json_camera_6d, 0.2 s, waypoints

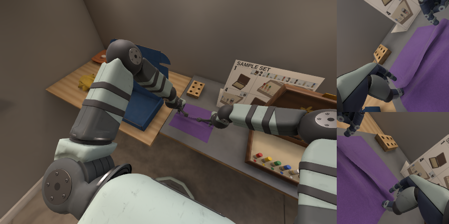R 249 63 698, -1 58 81, 42 -74 53, 15, tips 12 20 104, 13 59 107, 6 36 61, -9 34 54. L 79 -10 749, -1 58 81, -54 69 -49, 14, tips 12 -20 105, 13 -58 107, 5 -37 61, -8 -34 54. Base. Head 24 55. Camera 649, 0 -57 -82
{"right": {"position": [0.249, 0.063, 0.698], "rotation": [-0.909, -0.343, 0.235, 0.416, -0.738, 0.532], "gripper": 0.015, "thumb": [0.012, 0.020, 0.104], "index": [0.013, 0.059, 0.107], "middle": [0.006, 0.036, 0.061], "ring": [-0.009, 0.034, 0.054]}, "left": {"position": [0.079, -0.010, 0.749], "rotation": [0.844, 0.439, -0.308, -0.536, 0.686, -0.492], "gripper": 0.014, "thumb": [0.012, -0.020, 0.105], "index": [0.013, -0.058, 0.107], "middle": [0.005, -0.037, 0.061], "ring": [-0.008, -0.034, 0.054]}, "base": [0.000, 0.000, 0.000], "head": [0.420, 0.960]}

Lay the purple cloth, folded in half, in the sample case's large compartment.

{"right": {"position": [0.250, 0.063, 0.700], "rotation": [-0.909, -0.344, 0.236, 0.417, -0.737, 0.532], "gripper": 0.028, "thumb": [0.012, 0.011, 0.104], "index": [0.012, 0.067, 0.106], "middle": [0.005, 0.037, 0.062], "ring": [-0.009, 0.034, 0.055]}, "left": {"position": [0.080, -0.009, 0.751], "rotation": [0.844, 0.439, -0.308, -0.536, 0.685, -0.492], "gripper": 0.028, "thumb": [0.012, -0.011, 0.104], "index": [0.013, -0.067, 0.106], "middle": [0.005, -0.037, 0.062], "ring": [-0.009, -0.034, 0.055]}, "base": [0.000, 0.000, 0.000], "head": [0.420, 0.960]}
